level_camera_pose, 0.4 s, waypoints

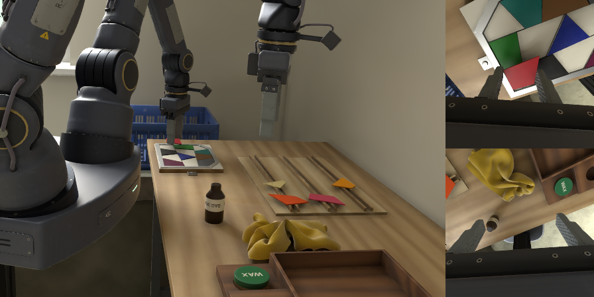R 94 198 862, 0 100 0, -17 0 -99, 110. L -112 399 1452, 1 100 0, -29 0 -96, 49. Base. Camera 1244, 2 28 96, 100 -7 0
R524549465500600500483500401110 L472600613501600500471500404049 B500500500

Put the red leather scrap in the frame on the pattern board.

R524549466500600500483500401110 L467604614500600500476500403047
